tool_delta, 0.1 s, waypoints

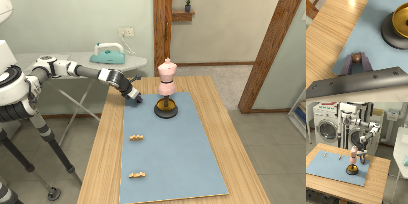R -93 640 775, 39 84 38, 68 2 -73, 26. Base. Camera 680, -1 65 76, 100 2 0

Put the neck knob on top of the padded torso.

R500501500499500500474 B499500500
